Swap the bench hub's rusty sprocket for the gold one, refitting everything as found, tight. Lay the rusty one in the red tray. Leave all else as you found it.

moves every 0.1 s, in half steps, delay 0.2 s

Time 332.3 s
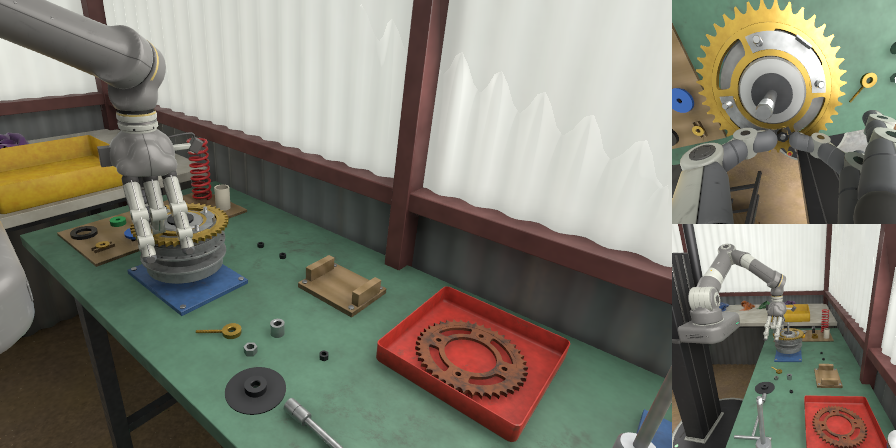C526 R421593428500600500564500423014t500480658i530610668m500517660r470611667e331490405

R501498503500392500500i500506495r500504497
R499498502500394500500i500504497r500502498
R502500501500402500500i500503497r500502498
R500500500500438500500i500502498r500502498e530468480
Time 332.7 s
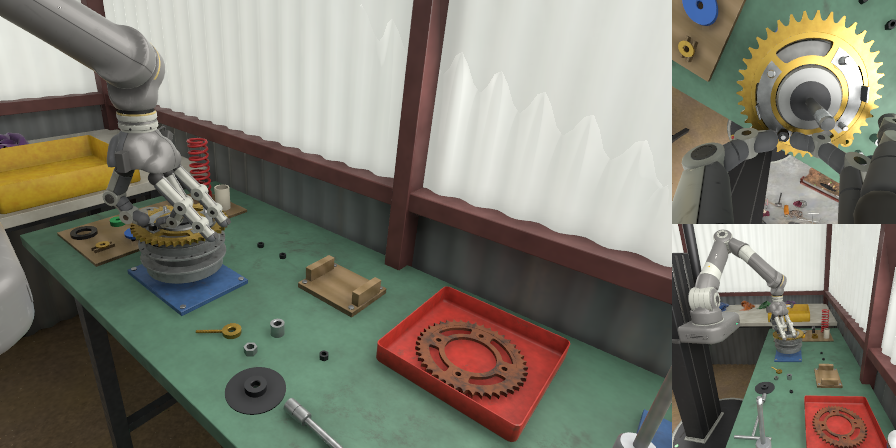C526 R421593428500600500600500496013t500481658i530621660m500517660r470622659e342474398

Rr500504496
hold
Ri500501499
Rr500505496
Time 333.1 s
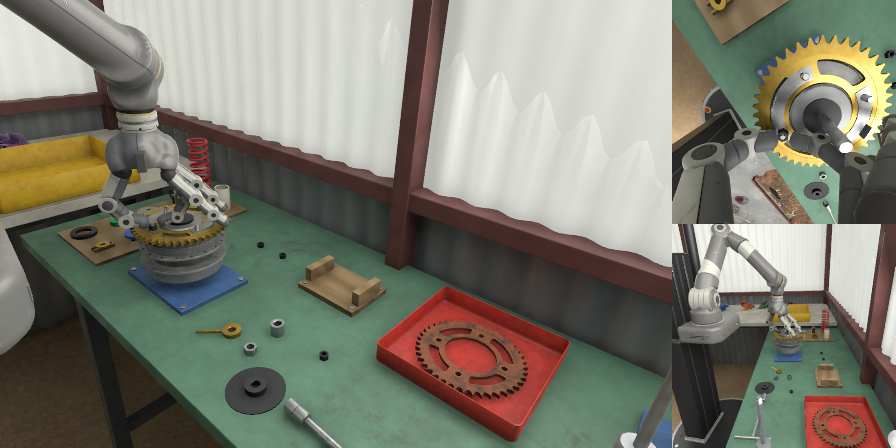C526 R421593428500600500594500533013t500481658i530624657m500517660r470621660e349466393

R500500500500500500500
Rt500505500m500495500r500503497
hold
R500500500500506500500t500505500m500495500
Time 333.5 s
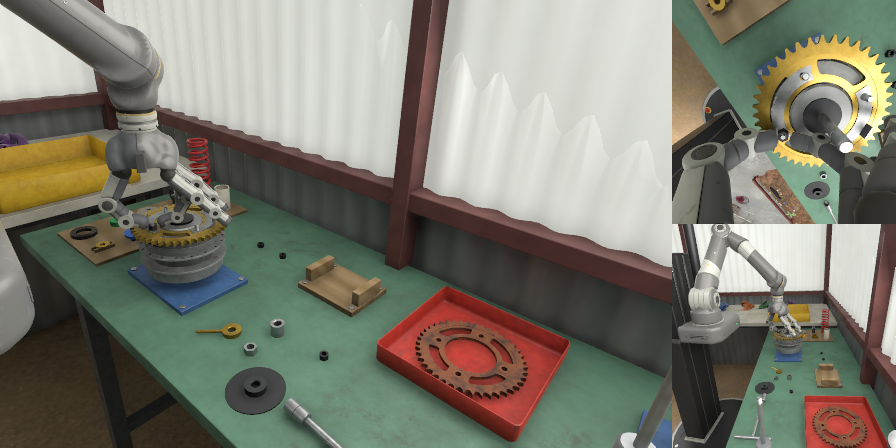C526 R421593428500600500594500533013t500481658i530625657m500517660r470625657e349466393

R502500501500512500500t500499499
R502500501500536500500t500503498i500498502m500494497r500498502
R501502498500576500500t500503497i500496504r500494505
R499502497500602500500i500495505r500493506
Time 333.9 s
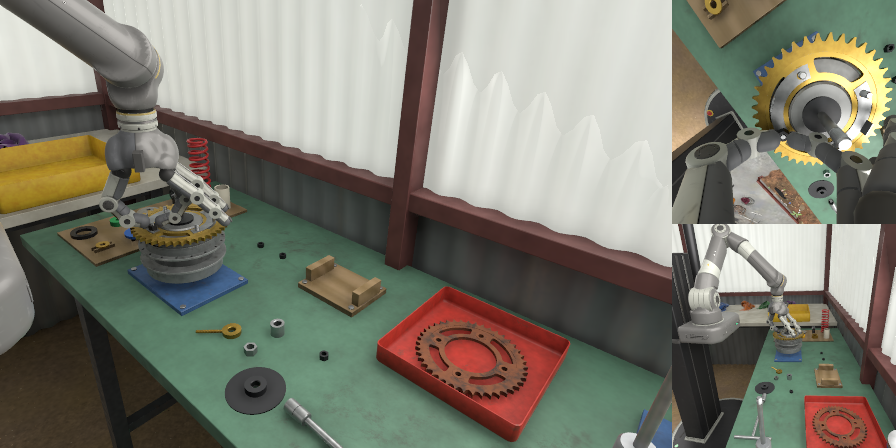C526 R421592428500600500597500525007t500483659i530625657m500513661r470625657e348467393

R499502497500608500500t500505498i500493506m500494497r500493505
R501502498500608500500t500505498r500493505e445580538
R501502498500608500500t500505497m500493496r500493505
R499502497498608499500t500506497i500496503m500492496r500494504
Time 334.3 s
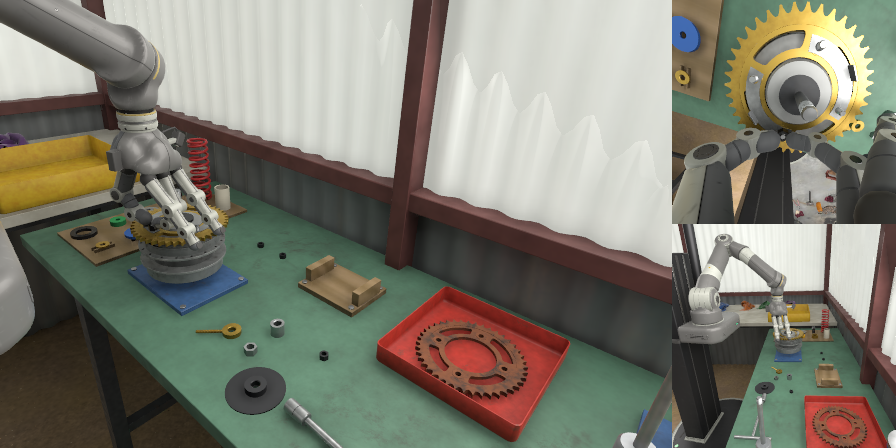C526 R421592428500600500592500461006t500483658i530620661m500513660r470618662e338478400

R499502497500608500500i500495504m500491495r500494504
R498502499500608500500t500507496i500494504m500490495r500494504
R498502499500608500500m500490494r500494504
R500502500500582500500t500508496m500489494r500494503
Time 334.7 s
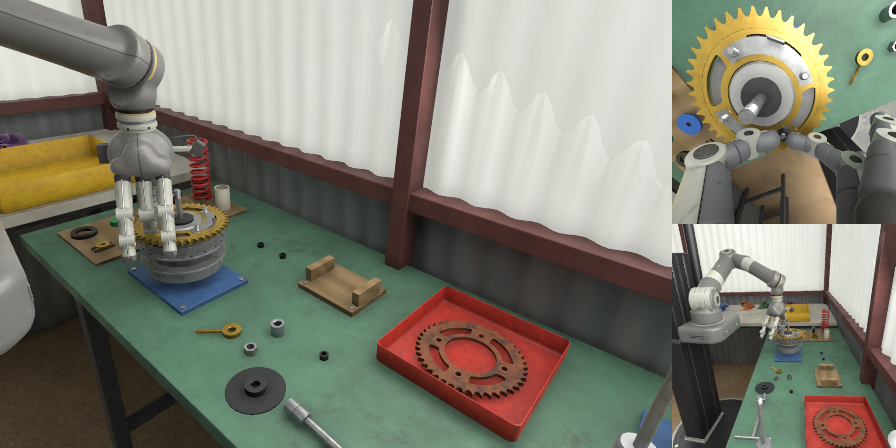C526 R421592428500600500522500403006t500483658i530614666m500513660r470610668e328496407

R501502498500538500500i500495503m500488493r500495503
Rt500509495i500494504m500487493r500495503
Ri500493504r500496502
Ri500494503m500486492r500495502
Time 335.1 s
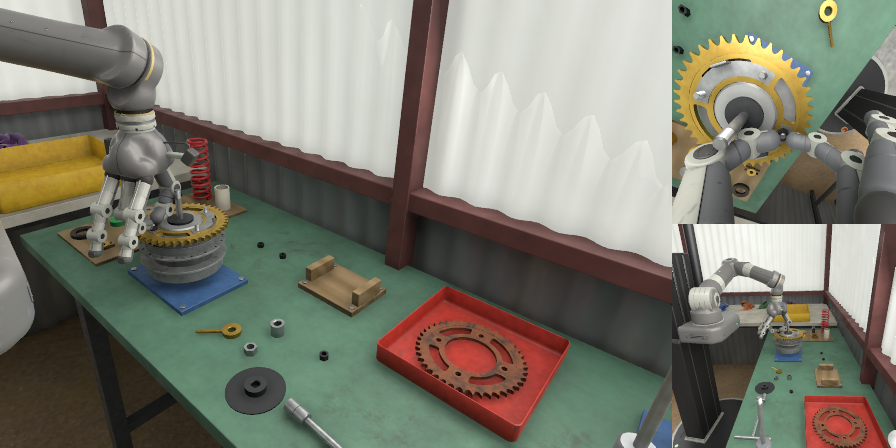C526 R421593428500600500474500403006t500483658i530608670m500513660r470603672e325509411

Rt500505497i500499500m500493496r500499500
Rt500500501i500504498m500499500r500503499
R501502498499494502500t500498500m500502500
R501502498499486502500t500497500m500503500
R501502498500462500500t500497500m500504500
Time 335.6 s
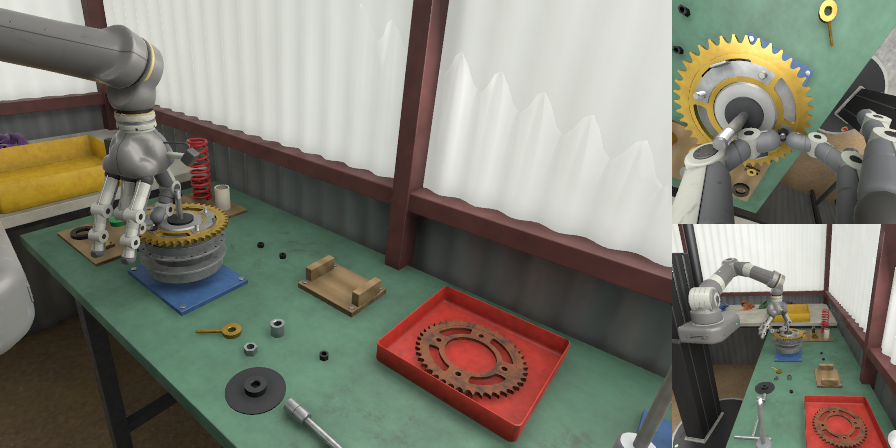C526 R421592428500600500474500403006t500483658i530603672m500513660r470600674e325509411

R500500500500424500500t500497500
R502498501500400500500
R502498501500392500500t500499500i500502498m500501500r500503498
R502500501501392498500t500501500i500510493r500512492e528430473
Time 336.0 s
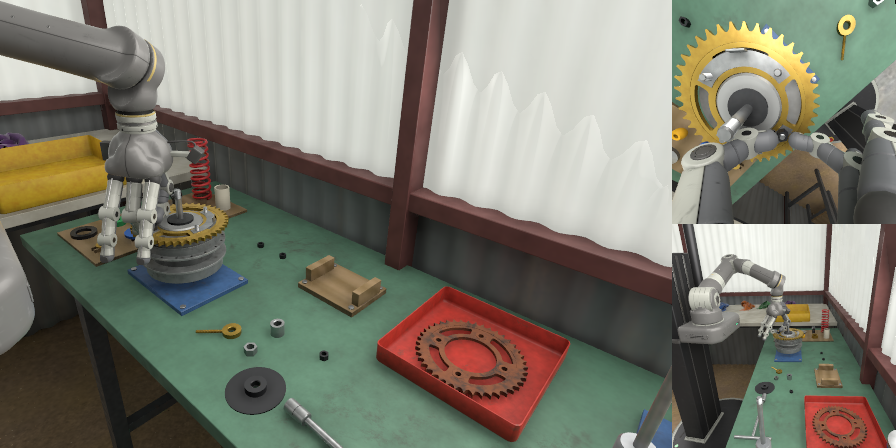C526 R421593428499600500506500400013t500480658i530607671m500516660r470602673e327501409

R500500500501392498500i500514490r500516489
R500500500498392499500t500501500r500514491
R502500501498394499500r500508494
R502500501500394500500i500504497r500505496
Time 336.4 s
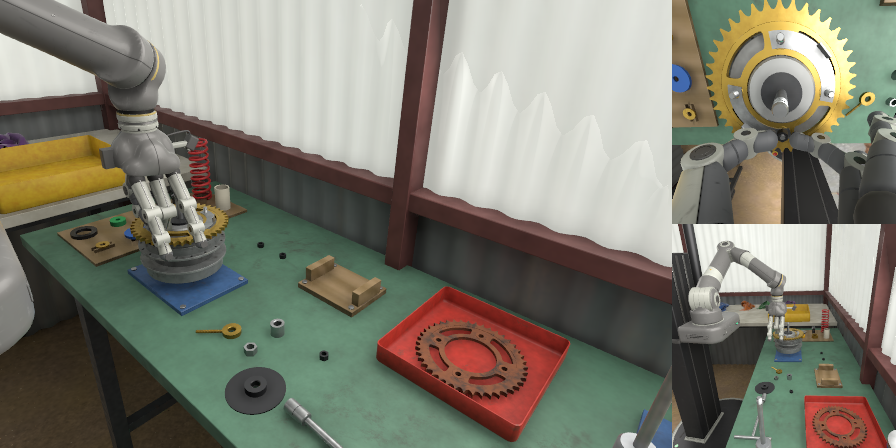C526 R421593428500600500578500438013t500480658i530615665m500517660r470612667e334484403

R499498502500392500500i500504497r500503497e554436464
R499498502500418500500r500505496
R500500500500462500500i500501498
R500500500i500502498r500505496
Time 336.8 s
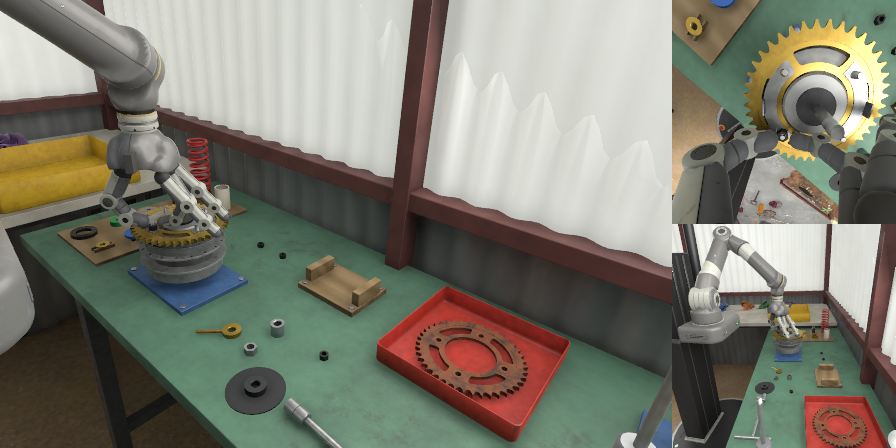C526 R421593428500600500599500517013t500480658i530623659m500517660r470618663e346469395

Ri500503497r500504496
hold
Rt500505500i500503497m500495500
hold
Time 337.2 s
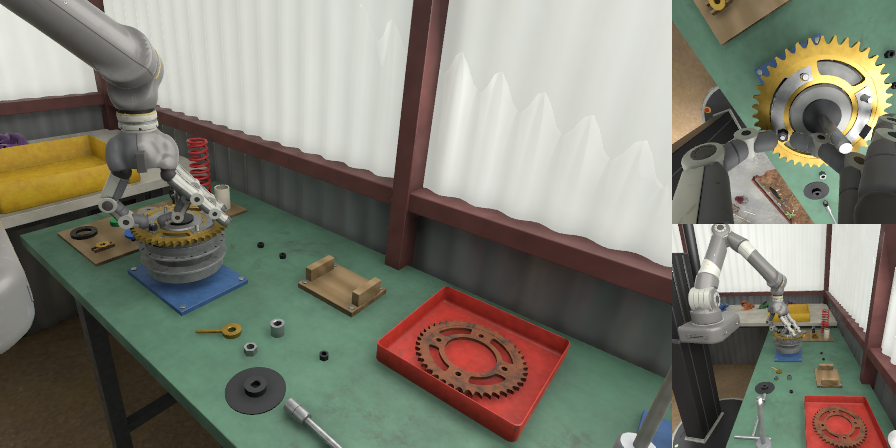C526 R421593428500600500594500533013t500480658i530621660m500517660r470623659e349466393

R501500498500506500500t500505500m500495500
R501500498500512500500t500499500m500498500
R501500498500536500500t500503498i500503497m500495497r500498502
R501502498500576500500i500501499r500495505e454550529
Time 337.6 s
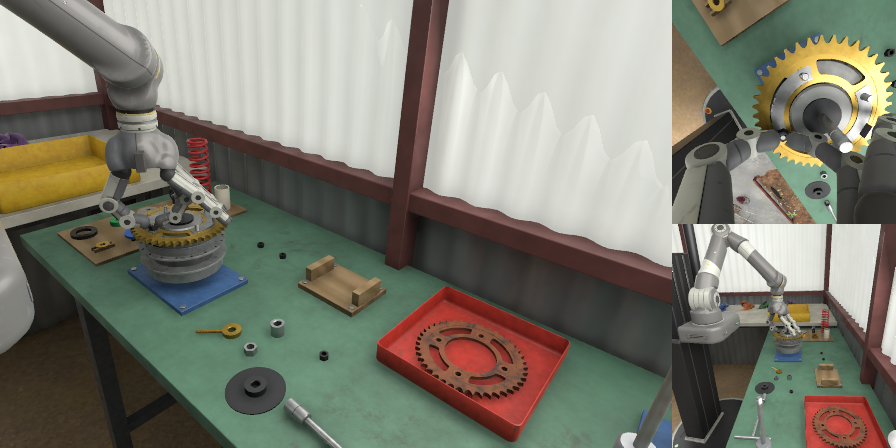C526 R421593428500600500595500531007t500483659i530621661m500513661r470625657e349466393

R501502498500600500500t500504497i500499500m500494497r500493506
R501502498500608500500t500504497i500499500r500493505
R501502498500608500500t500505497i500499500m500493496r500496503
R498500499500608500500i500501499m500492496r500494504
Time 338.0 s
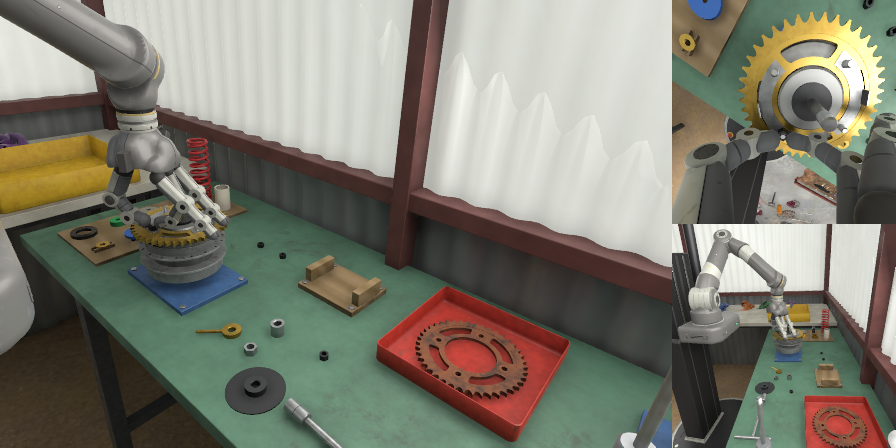C526 R421593428500600500598500481007t500483658i530618663m500513660r470621660e340475398

R498502499500608500500t500506497i500502499r500493505
R500502500500608500500t500507496i500502498m500491495r500492505e463586532
R500502500500608500500i500501499m500490495r500493505
R500502500500606500500i500499501m500489494r500494504
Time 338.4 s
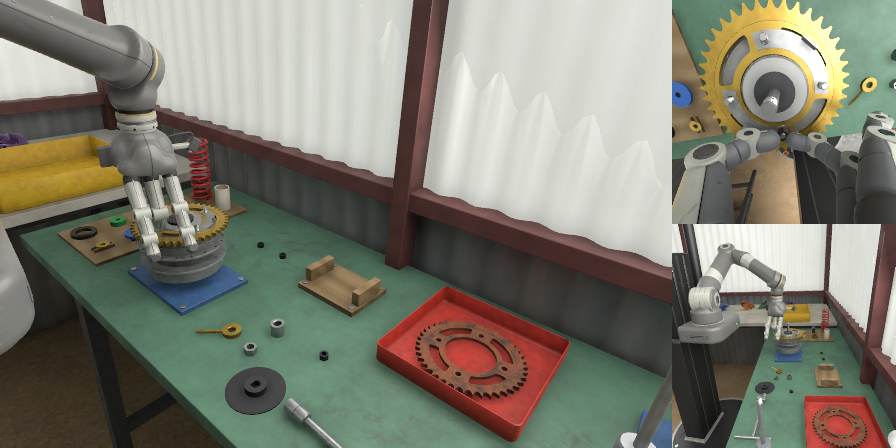C526 R421593428500600500551500414006t500483658i530612667m500513660r470613666e330492405

R501502498500582500500t500508496i500494504r500494504
R501502498500538500500
Rt500509495i500497502m500487493r500496502
Ri500496502r500496502
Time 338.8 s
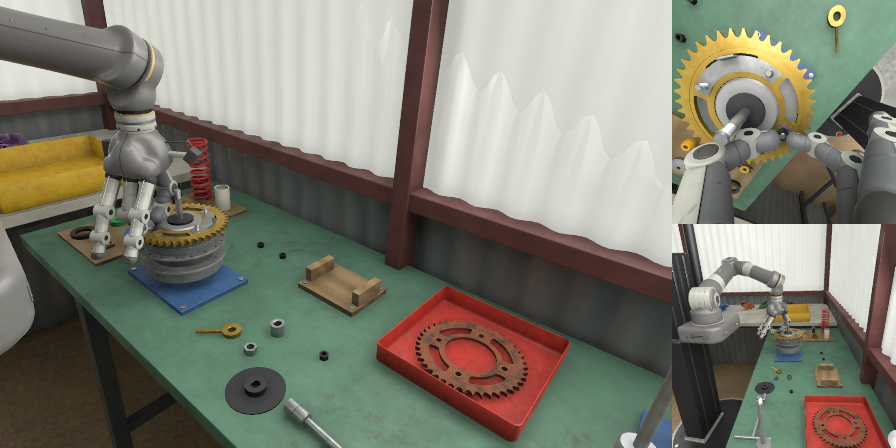C526 R421593428500600500484500401006t500483658i530614666m500513660r470606671e325509411

Rt500510494i500495503m500486492r500496502
Rt500505497i500498501m500493496r500499500
Rt500500501i500503499m500499500r500502499
R501502498498494499500t500498500m500501500
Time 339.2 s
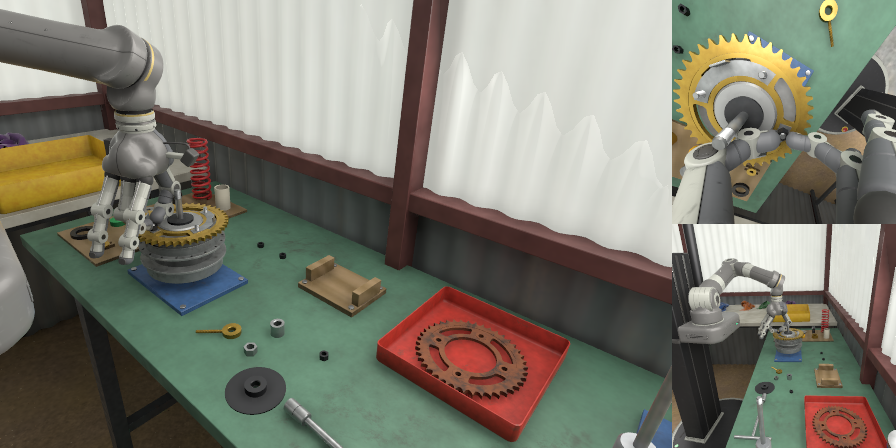C526 R421593428500600501474501403006t500483658i530606671m500513660r470601674e324509411

R501502498498488499500t500497500m500503500
R501502498499462502500t500497500m500504500
R503500499499424502500
R503498499500398500500t500498500
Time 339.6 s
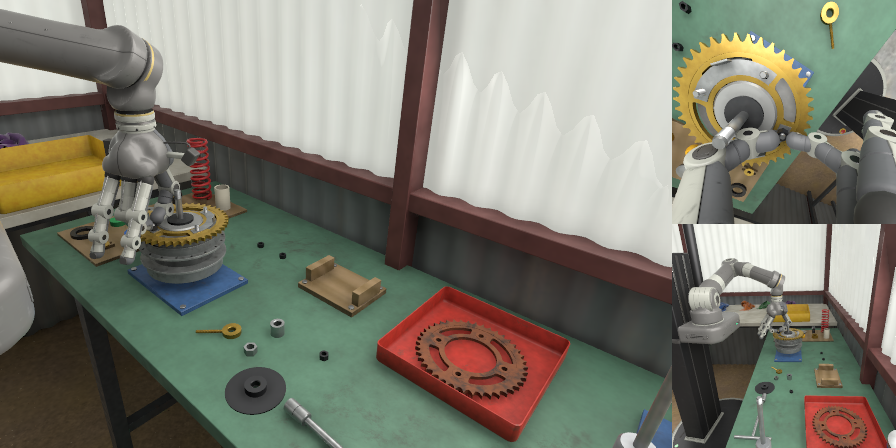C526 R421593428500600500478500402008t500482658i530609670m500513660r470603673e324509411

R500498500500392500500
R501500503500392500500i500501499m500501500r500502499
R502500501500392500500t500501500i500506495r500510494
R500502500500392500500i500507495e536432469
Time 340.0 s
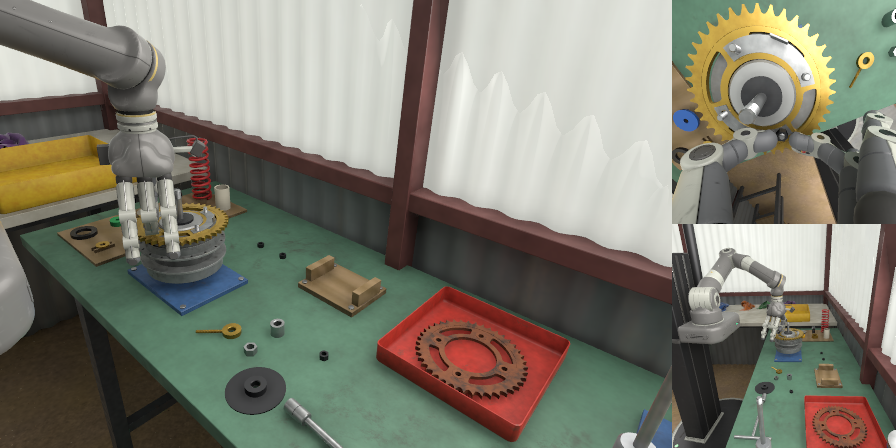C526 R421593427500600500546500411014t500479658i530609670m500516660r470603673e330493406

R499500502501392498500i500507495r500508494
R499498502501392498500i500507494r500509493
R500498500500392500500i500507494r500510492
R502500501500418500500i500507494r500509493
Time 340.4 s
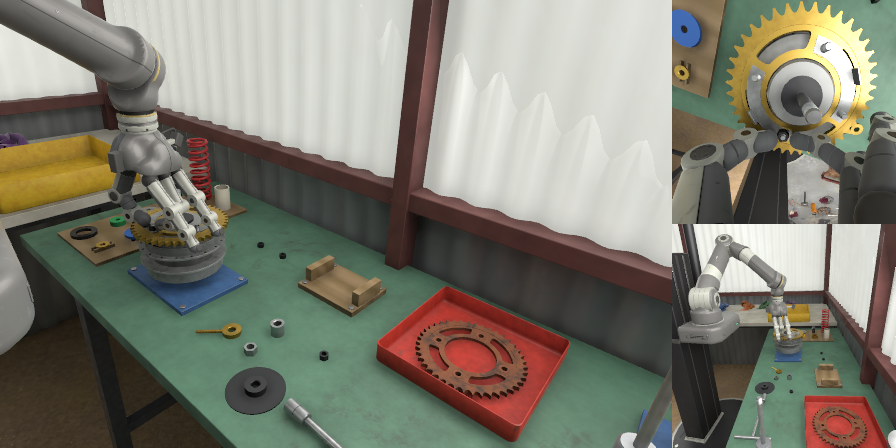C526 R421593428500600500594500465014t500480658i530615665m500517660r470611668e339477399

R502500501500462500500i500505496r500506495
Ri500503497r500504497
hold
Rr500501499
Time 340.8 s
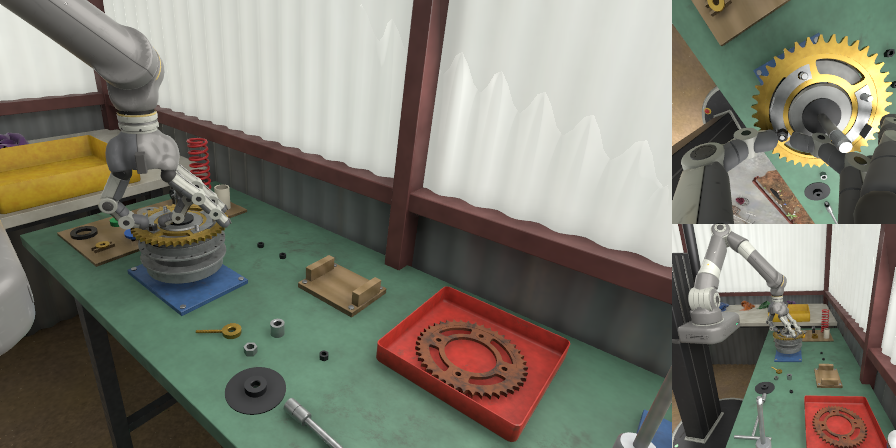C526 R421593428500600500594500533014t500480658i530623658m500517660r470622659e349466393

Rt500505500m500495500
hold
R500500500500506500500t500505500m500495500
R500500500500512500500t500499500m500495500
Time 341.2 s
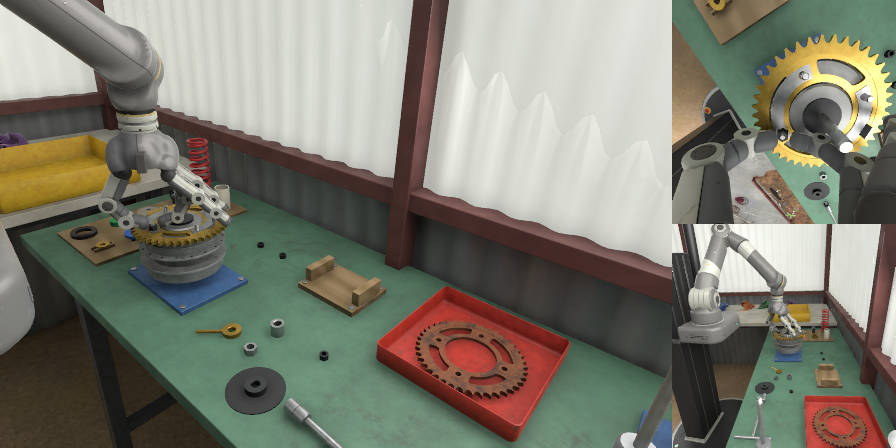C526 R421593428500600500594500533012t500481658i530624657m500516660r470624657e349466393

R500500500500536500500t500502498i500499502m500495497r500499501e472528516
R501502498500576500500i500496504r500495504
R499502497498602499500t500505498i500494505m500495497r500494505
R499500497500608500500t500505498i500493506m500494497r500494505
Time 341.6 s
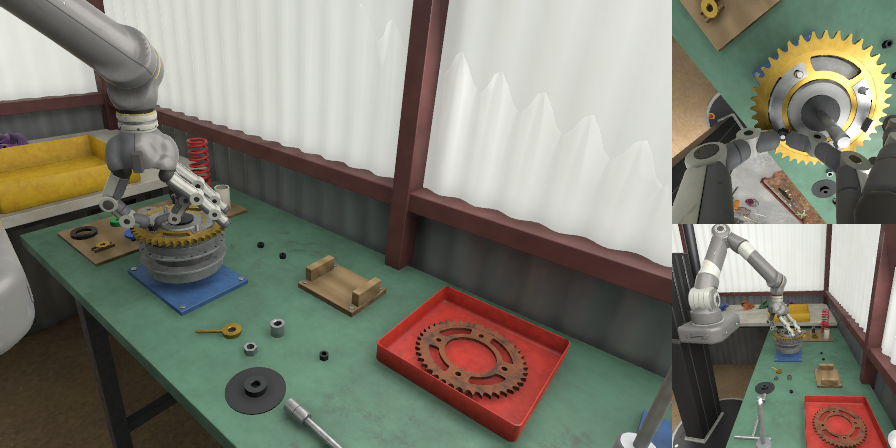C526 R421593428500600500598500520007t500482659i530624657m500512661r470624657e346469395

R501500498500608500500i500493505m500493497r500494505
R501502498500608500500t500505497i500493505m500492496r500493505
R501502498500608500500t500506497i500494504m500491496r500492505
R498502499500608500500t500506496i500493505m500491495r500492505
